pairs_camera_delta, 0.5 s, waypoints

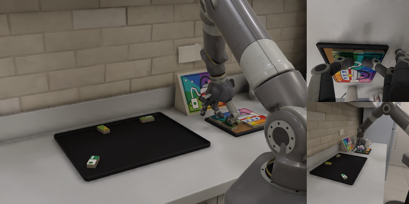R 285 68 1421, 24 86 46, -49 -30 82, 19, tips 0 -22 158, 30 110 168, 0 21 160, -30 110 168. Base. Camera 562, -1 -94 -33

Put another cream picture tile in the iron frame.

position x=+0 y=+0 z=+0 rotation rx=+0.1 ry=+0.0 rz=+0.0 grip=-2 thumb thumb_x=+0 thumb_y=+0 thumb_z=-1 index index_x=+0 index_y=+0 index_z=+0 middle middle_x=+0 middle_y=-1 middle_z=+0 ring ring_x=+0 ring_y=+0 ring_z=+0 | base forward=+0 left=+0 turn_left=+0.0
